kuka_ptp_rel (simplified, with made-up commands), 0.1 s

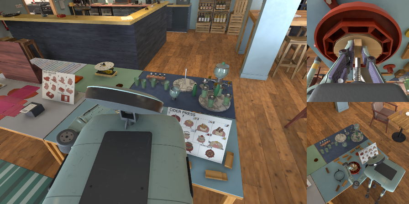R joints -97 105 80 124 -130 -85 -103, 528 114 107, -10 -37 -92, 97 -26 0, 17. Torso joints 608. Base. Camera -259 -122 952, 78 6 -62, 5 -100 -4

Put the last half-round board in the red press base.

PTP_REL {A1 0.05, A2 -0.04, A3 0.09, A4 0.06, A5 0.08, A6 0.08, A7 -0.06}
GRIP(0.5)
